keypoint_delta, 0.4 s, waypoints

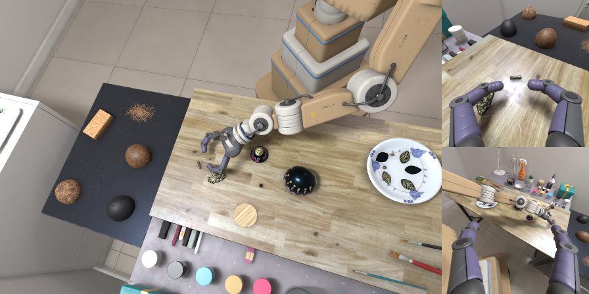R 38 479 612, 18 52 -84, -98 -2 -22, 126, tips 0 -74 146, 0 74 147. L -192 807 267, -80 53 -27, -31 0 95, 38, tips 0 28 130, 0 -27 131. Camera 839, -16 92 35, 99 17 0

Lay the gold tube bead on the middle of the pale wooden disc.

R500500500 L473514492498500503502500495t500500500i500500500
